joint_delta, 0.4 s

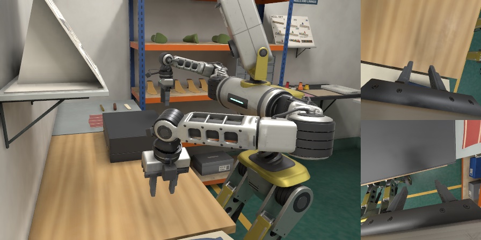R joints 86 124 -68 122 -78 102 6, 183 -503 179, 3 -1 -100, -11 -99 0, 70. L joints 102 50 -102 97 -69 76 -52, 460 184 123, -3 -29 -96, -99 11 0, 41. Torso joints 341. Base. Camera 710 824 531, -40 -87 -30, -91 41 2

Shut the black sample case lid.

done
